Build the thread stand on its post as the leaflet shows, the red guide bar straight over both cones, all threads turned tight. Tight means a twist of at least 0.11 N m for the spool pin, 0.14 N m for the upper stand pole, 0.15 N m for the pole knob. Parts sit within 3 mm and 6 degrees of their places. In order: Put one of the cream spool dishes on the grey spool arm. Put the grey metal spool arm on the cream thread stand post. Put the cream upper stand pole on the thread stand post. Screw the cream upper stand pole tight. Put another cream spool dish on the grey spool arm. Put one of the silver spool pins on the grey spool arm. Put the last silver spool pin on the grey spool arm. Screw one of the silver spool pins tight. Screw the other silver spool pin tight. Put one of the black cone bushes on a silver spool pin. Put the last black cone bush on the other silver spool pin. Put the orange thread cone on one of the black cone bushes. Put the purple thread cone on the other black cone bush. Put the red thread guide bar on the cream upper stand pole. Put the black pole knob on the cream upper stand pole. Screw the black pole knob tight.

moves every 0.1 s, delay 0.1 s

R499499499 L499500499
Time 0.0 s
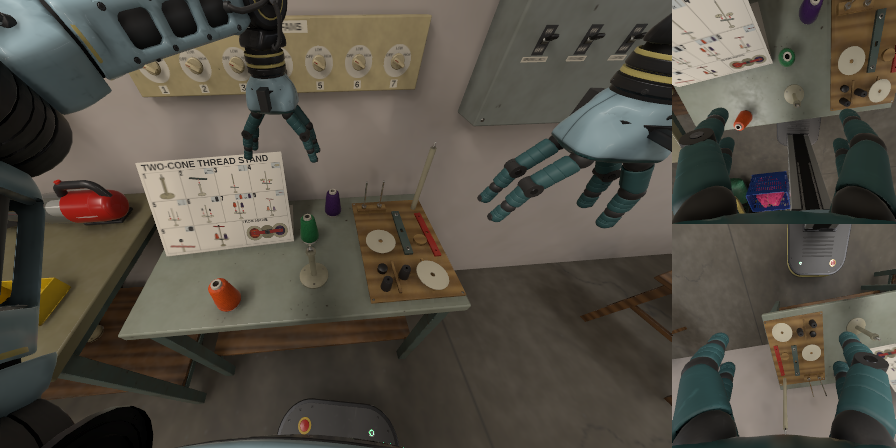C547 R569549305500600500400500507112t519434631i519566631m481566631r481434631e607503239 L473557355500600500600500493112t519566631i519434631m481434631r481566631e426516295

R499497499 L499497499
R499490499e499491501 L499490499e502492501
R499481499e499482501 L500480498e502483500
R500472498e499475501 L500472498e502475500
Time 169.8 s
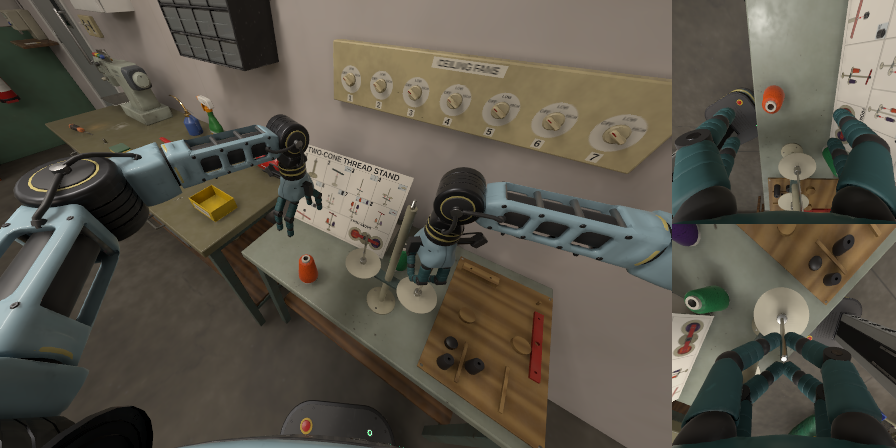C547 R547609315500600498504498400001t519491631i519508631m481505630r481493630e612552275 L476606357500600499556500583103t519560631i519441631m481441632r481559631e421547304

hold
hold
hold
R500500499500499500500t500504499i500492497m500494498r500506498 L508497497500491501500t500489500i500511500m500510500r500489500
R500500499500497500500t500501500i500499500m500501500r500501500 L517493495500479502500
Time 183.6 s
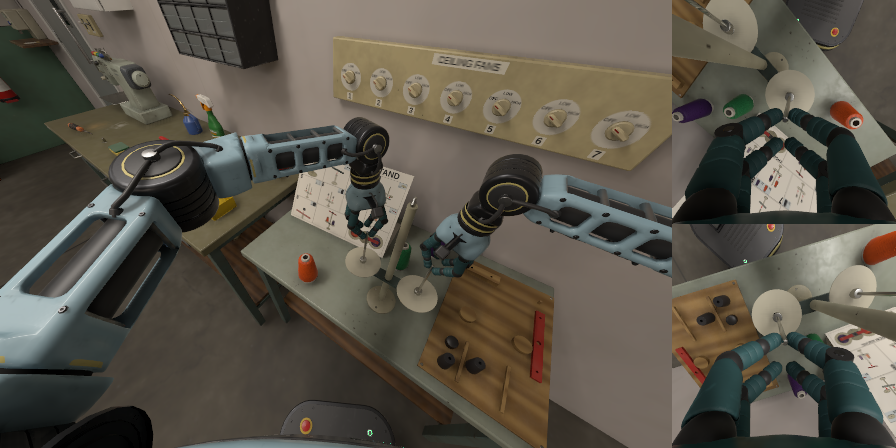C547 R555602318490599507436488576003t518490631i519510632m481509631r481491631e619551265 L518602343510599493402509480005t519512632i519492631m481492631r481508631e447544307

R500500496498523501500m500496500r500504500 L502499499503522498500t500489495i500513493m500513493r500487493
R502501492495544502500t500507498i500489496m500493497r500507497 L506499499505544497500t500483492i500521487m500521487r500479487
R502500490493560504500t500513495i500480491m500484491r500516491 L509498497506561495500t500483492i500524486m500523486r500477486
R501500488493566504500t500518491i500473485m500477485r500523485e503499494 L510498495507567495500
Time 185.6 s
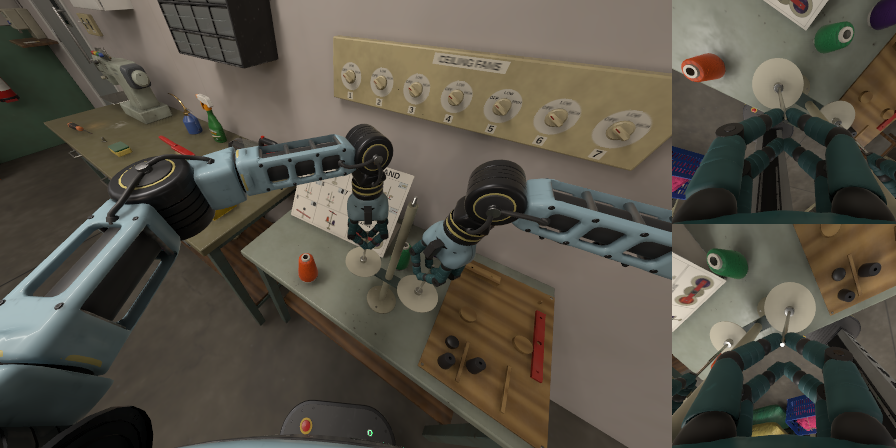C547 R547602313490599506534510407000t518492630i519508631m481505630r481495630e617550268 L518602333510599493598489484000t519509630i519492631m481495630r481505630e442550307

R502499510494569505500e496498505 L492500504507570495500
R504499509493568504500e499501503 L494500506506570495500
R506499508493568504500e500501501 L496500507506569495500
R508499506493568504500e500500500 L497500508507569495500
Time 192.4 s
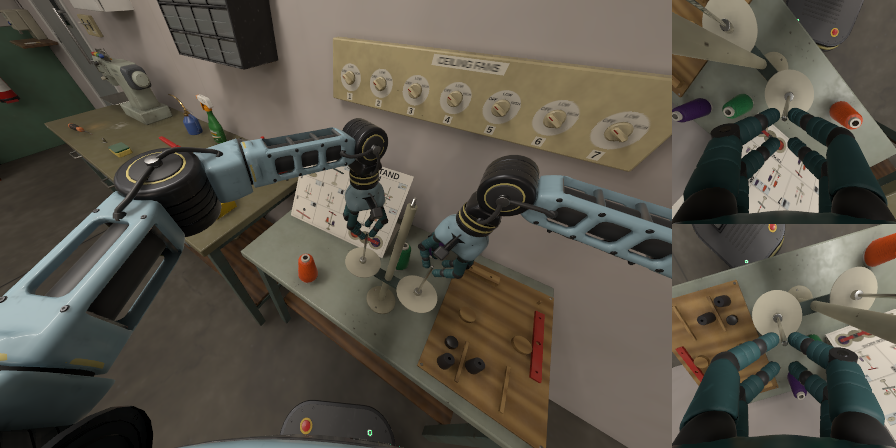C547 R555603318490599506435489575007t519488631i519511631m481512631r481488631e619551265 L518603343510599493403509479006t519511631i519489631m481489631r481511631e446547307

Ri500495500m500496500r500504500 Lt500500499i500505500m500505500r500495500
Ri500501500m500496500r500504500 L499499499i500501500m500505500r500495500
R500500499500503500500t500499500i500501499m500496500r500504500 L500499499501504500500t500492496i500510495m500508496r500492496
R501500496498522501500m500496500r500504500 L503499499503523498500t500485494i500518490m500517491r500484491
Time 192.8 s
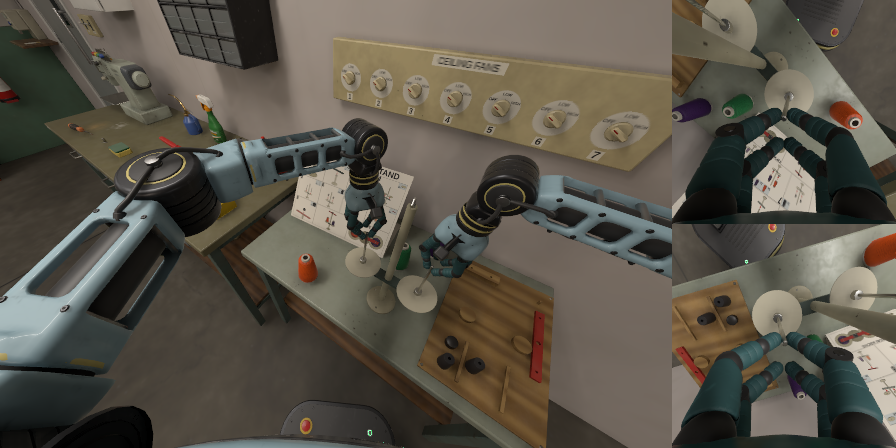C547 R555603318490599506435489575004t519490631i519510632m481508631r481492631e619551265 L518603343510599493402509480004t519511631i519490632m481493632r481507631e446547307

R502500493496544503500t500503499i500492497m500496498r500504498 L506499499505544497500t500480491i500525485m500523485r500477485
R502500490494561504500t500510496i500483493m500487493r500513493 L508498497506561495500
R502501488493567504500t500516492i500475487m500479487r500521487 L510498495507567495500i500525485
R499501488493568504500t500517491i500475486m500478486r500522486e503499496 L509498493507569495500t499484492r500479487
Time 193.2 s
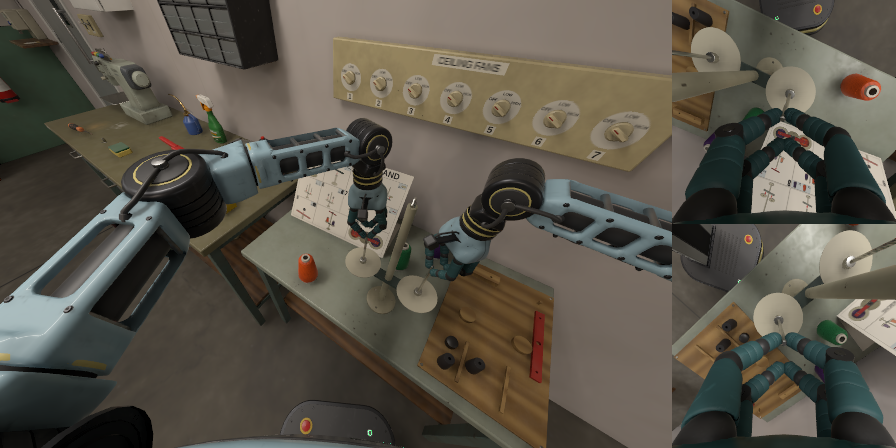C547 R556603316490599507481491598001t519491631i519508630m481506630r481494630e620551263 L520603343510599493406512531000t519507631i519491631m481495630r481505630e448547307

R497500488493569504500t500516492e501498497 L507498491507569495500
R495499489493569504500m500479487r500521487e500497498 L506498489507569495500
R493499490493569504500e500500501 L504498488507569495500
R491499491493569504500e498499503 L501498488507570495500
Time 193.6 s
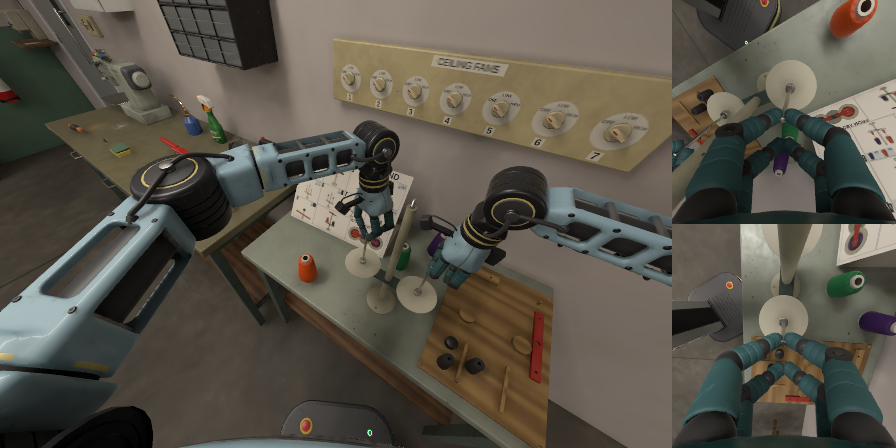C547 R555604312490599507558500581000t518492630i519507630m481505630r481495630e621551262 L523603340510599493459510590000t519507631i519492631m481495630r481505630e450549307

R490499493493569504500 L499498487507570495500
R489499495493569504500 L497499488507569495500
R488499497493569504500 L495499488507569495500
R488498499493569504500 L492499489507569495500
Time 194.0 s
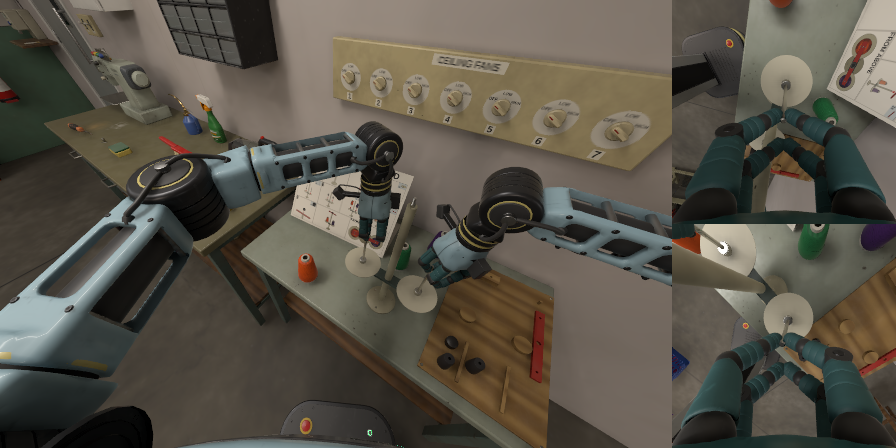C547 R552603310491599507599509513000t518491630i519507630m481505630r481495630e620551263 L523602336510599493539502592000t519508631i519492631m481495630r481505630e448549307

R488498501493569505500e494499510 L491500491506569495500
R489498504494569505500e494498510 L489500493506569495500
R490498506494569505500e492496511 L488500495507569495500
R491498507493569504500 L488500497507570495500
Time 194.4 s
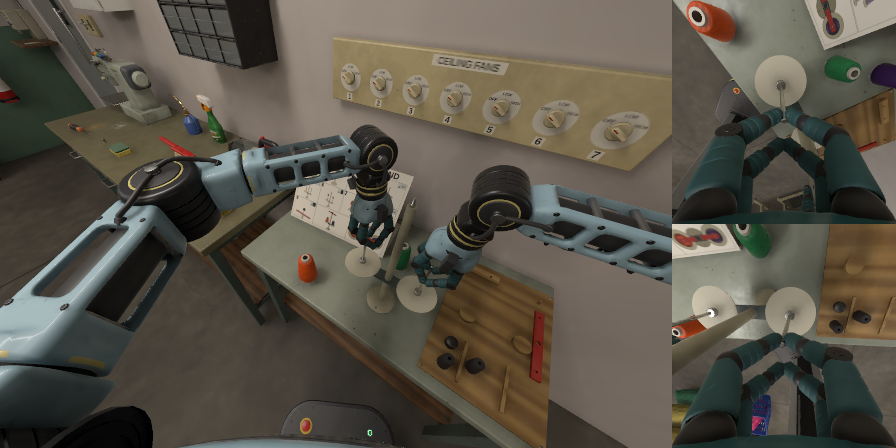C547 R548603311490599507576512437000t518491630i519507630m481505630r481495630e618551266 L520602334510599493594493534000t519508631i519492631m481495630r481505630e445550307

R493498509493569505500 L488500500507570495500
R495498510493568505500 L488501502506570495500
R498499510494568505500 L489501504506569495500
R500499510493569504500 L491501506507569495500
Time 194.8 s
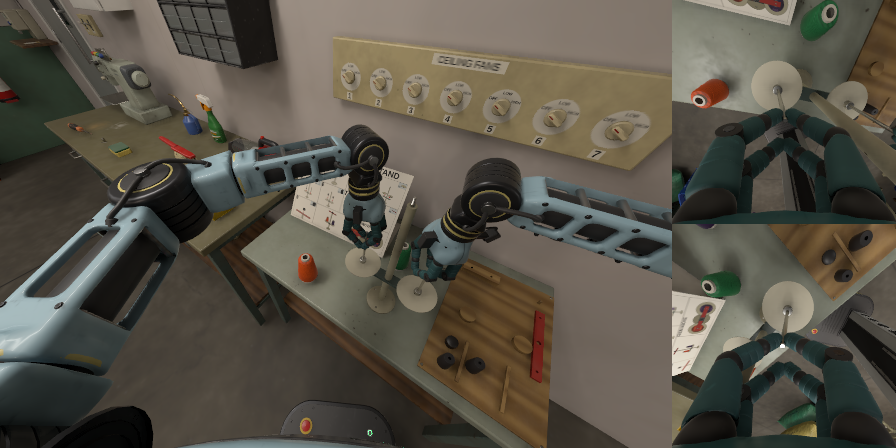C547 R547602314490599506505507400000t518491630i519507630m481505630r481495630e616550269 L516602334510599493588488454000t519508631i519492631m481495630r481505630e441551307

R502499510493569504500 L492501508507569495500
R504499509493569504500e500499501 L494500509507570495500
R507500508494569504500e500496499 L496500510506570495500
R508500506494569504500 L498500510506570495500e506499500
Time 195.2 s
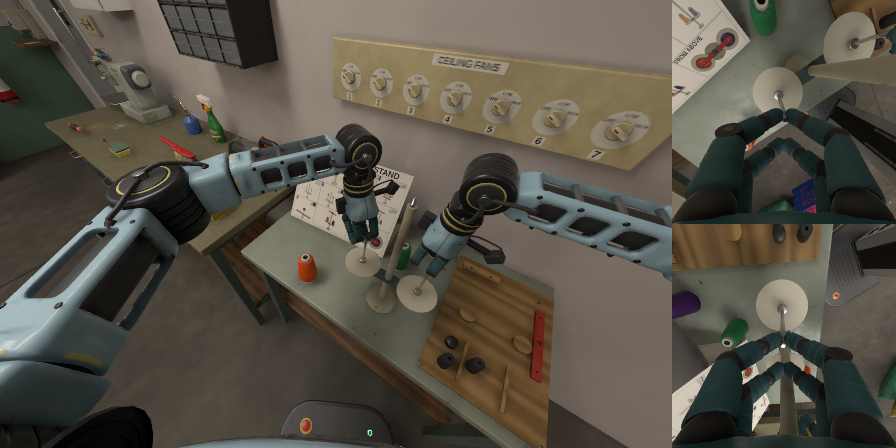C547 R548602318490599506431497428000t518491630i519507630m481505630r481495630e616551270 L514603337509599493525491404000t519508631i519492631m481495630r481505630e440553307

R509500504493569505500 L500500510507569494500
R510500502493569505500 L503499509507569494500
R510500500494565504500 L505499508507566495500
R507500499496546503500 L504499505505547497500
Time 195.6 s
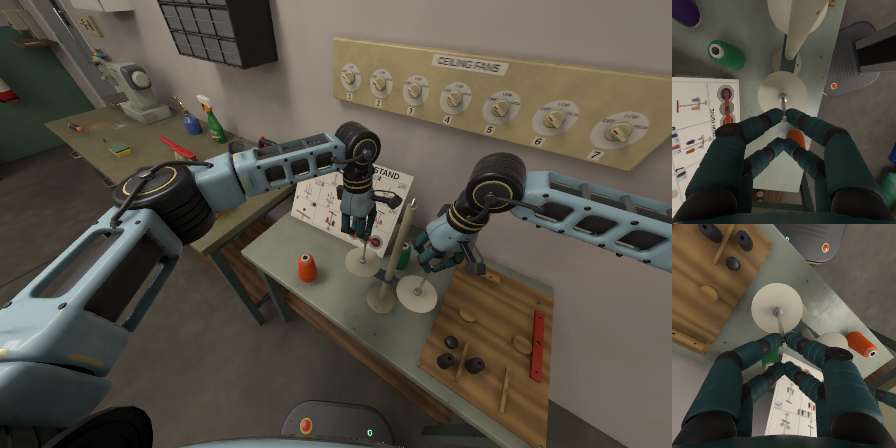C547 R551603319489599507401489501000t518492630i519508630m481505630r481495630e617549268 L515603341510599493446499416000t519508631i519492631m481495630r481505630e442553307

R504500499498525502500 L502499502503525498500
hold
hold
R499499500
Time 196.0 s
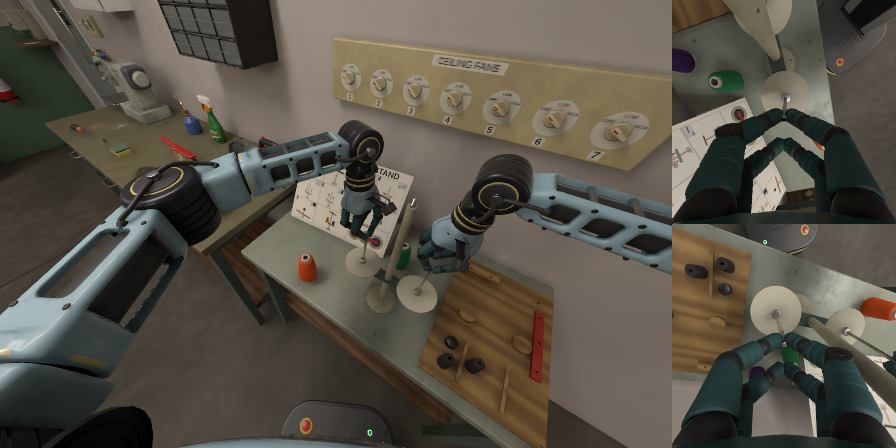C547 R553603319489599507406487532000t518492630i519508631m481505630r481495630e618550267 L516603342510599493423503437000t519508631i519492631m481495630r481505630e444553307

hold
R499499500500498499500t500508497i500487494m500489495r500511495 L499499499500499500500t500491496i500513493m500511494r500489494
R499499500501496499500t500501500i500501500m500499500r500499500 L498499499500497500500t500499500i500499500m500501500r500501500
R498499500501489499500t500498500i500502500m500502500r500498500 L497499498499490501500t500502500i500498500m500498500r500502500
R496499501502480499500t500496500i500504500m500504500r500496500 L497499497498480501500t500504500i500496500m500496500r500504500
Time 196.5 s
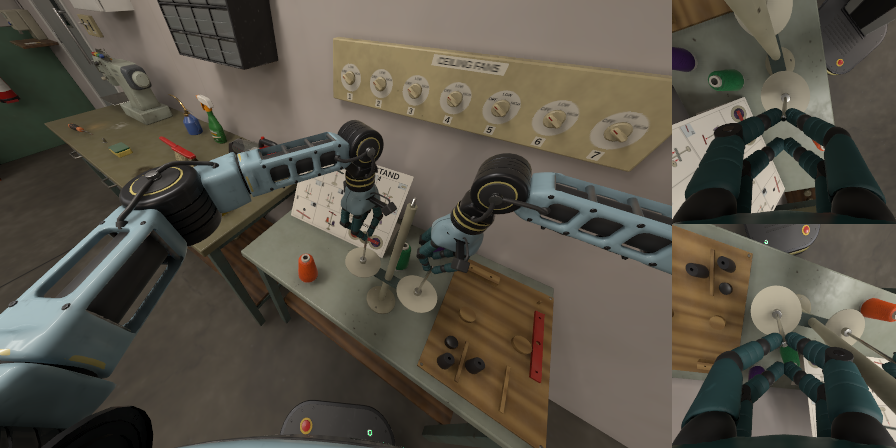C547 R553603319490599507405488530002t518491631i519509631m481506630r481493630e618550267 L516603342510599493424503435003t519509631i519490631m481494631r481507630e444553307

R493499500504465498500t500495499i500504499m500505499r500496499 L496500495496465502500t500507500i500494500m500493500r500506500
R490499499506449496500t500496500 L495500492495449503500t500507499m500493500r500507500
R489498497508437495500t500498500i500503500m500505500r500496500 L495499489494437504500t500504500i500497500
R489498495508432495500t500499501m500504501r500496501 L496498487493431505500t500501500m500496501r500504501
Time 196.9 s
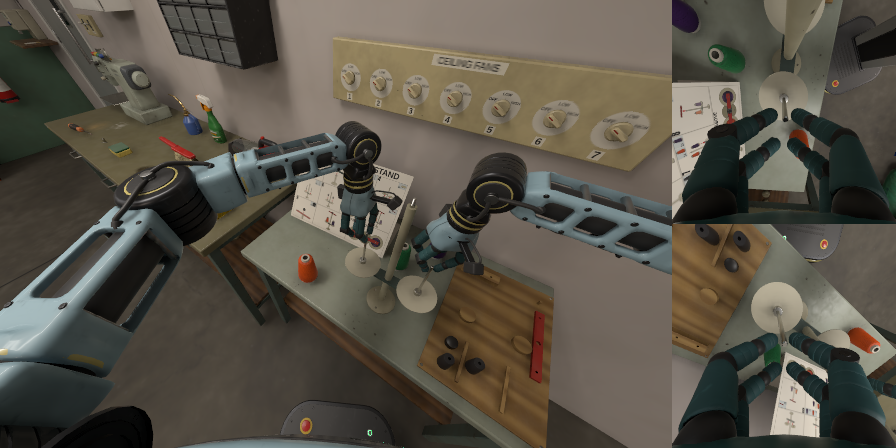C547 R550603319489599507401490486011t518486630i519513630m481511630r481489630e617550268 L515603340510599493459498409015t519516631i519485631m481488631r481513630e442553307

R489498493508430495500m500504501r500496501 L498498487493429505500
R491499491508429495500i500501500m500503501r500497501e497498503 L501499488493429505500
R493500490508429495500t500499500 L503499489493428505500m500499500
R495500489508429495500i500501500 L506498490493428505500
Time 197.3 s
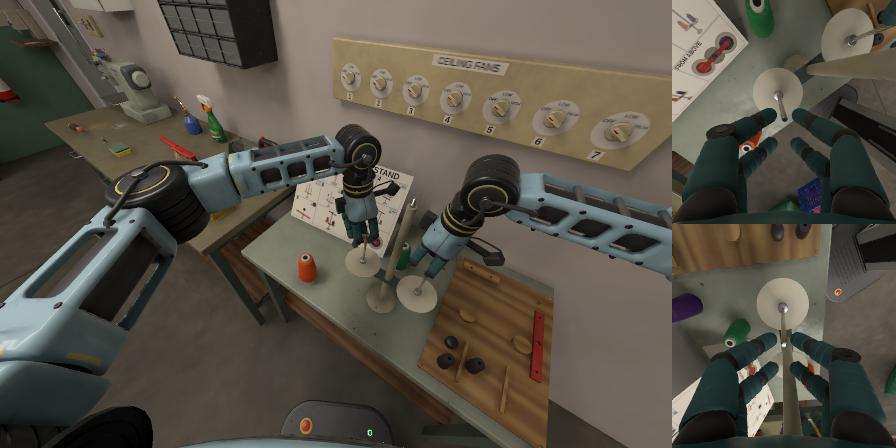C547 R547602317489599508444500417013t518485631i519515631m481514630r481486631e616550270 L515603336510599493541490409015t519516631i519485631m481485631r481515631e440552307

R497500488508429495500 L508498491493428505500
R499500487508429495500 L509498493493429505500
R502501488507429495500 L510498496493429505500
R504501489507429495500e505499492 L510498498493428505500
